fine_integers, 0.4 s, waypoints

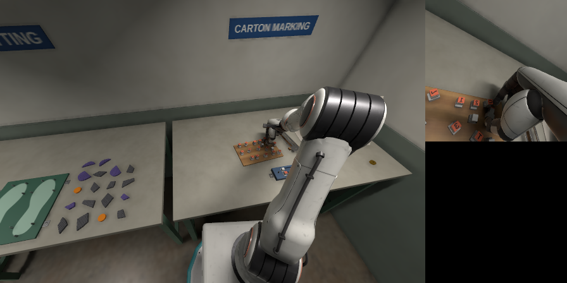R 648 -226 42, -2 2 -100, 99 -14 -2, 19, tips 22 38 176, 22 94 178, 9 62 105, -14 57 93, -30 56 84. Base. Camera 21 152 729, 67 -3 -74, -5 -100 0
64781,-22586,4235,-23539,-20379,13,1851,2177,3801,17622,2205,9377,17776,869,6187,10455,-1405,5699,9285,-3035,5555,8419,0,0,0

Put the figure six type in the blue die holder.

64818,-22514,3412,-23556,-20391,-4,1959,2147,3887,17643,2139,9328,17796,866,6181,10516,-1407,5706,9348,-2960,5564,8425,-3,-5,0
